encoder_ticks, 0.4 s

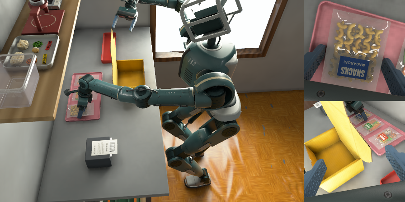R joints 71 89 -60 94 -35 70 -65, 448 -367 251, 38 80 -46, 91 -42 1, 97. L joints 82 -6 -84 26 -111 69 37, 689 40 21, 34 1 -94, 4 -100 1, 92. Torso joints 308. Base. Camera 373 991 1117, -5 -67 -74, -100 7 0
2859,3062,1370,3116,1655,2844,1310,97,2981,1983,1090,2345,788,2838,2463,92,308,0,0,2048

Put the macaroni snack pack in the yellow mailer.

2859,3062,1370,3116,1655,2844,1310,96,2980,1986,1090,2350,788,2838,2466,89,308,0,0,2048
